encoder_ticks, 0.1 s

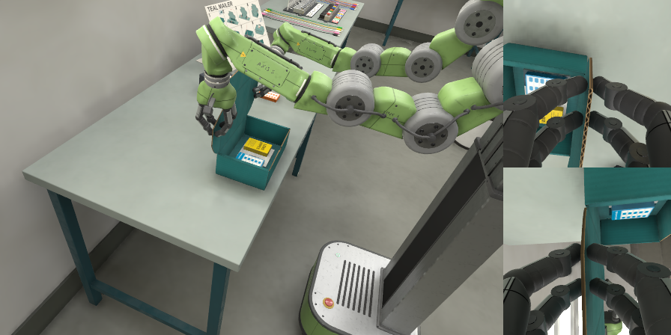R joints 10 28 33 34 97 -116 -138, 656 -83 963, 11 84 -54, -99 14 1, 1, tips 19 -9 148, 18 7 147, -18 9 148, -18 -8 147. L joints 8 35 49 24 63 -138 -123, 654 230 995, 2 -17 -98, 99 16 -1, 2, tips 18 10 147, 18 -8 147, -18 -10 147, -18 6 147. Torso joints 720. Base. Camera 366 921 1506, 18 -74 -65, -93 -35 13
2161,2370,2421,2438,3149,723,483,1,19,-9,148,18,7,147,-18,9,148,-18,-8,147,2135,2446,2602,2326,2763,480,648,2,18,10,147,18,-8,147,-18,-10,147,-18,6,147,720,0,0,2048

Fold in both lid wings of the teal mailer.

2157,2206,2517,2572,3088,817,555,0,19,4,140,18,-11,137,-18,-13,136,-18,11,137,2133,2390,2665,2331,2752,494,754,0,18,0,143,18,6,141,-18,1,142,-18,-5,141,720,0,0,2048
